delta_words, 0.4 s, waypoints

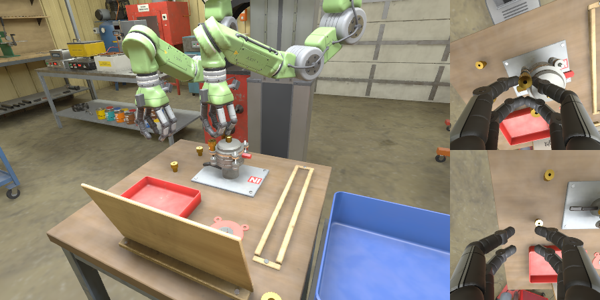R -220 305 698, 0 100 0, 89 0 -45, 32, tips 18 -24 146, 18 24 147, -18 24 146, -18 -24 146. L -34 296 669, 0 100 0, 69 0 -73, 16, tips 19 16 146, 18 -16 146, -18 -6 142, -18 5 142. Base. Camera 1251, -3 47 88, 100 5 0

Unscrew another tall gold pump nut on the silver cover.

R left 1 away 1 open 1t500500500i500501500m500499500r500501500 L left 5 away 6 cw 23 open 3t500502501i500499500m500499500r500503500 B500500500
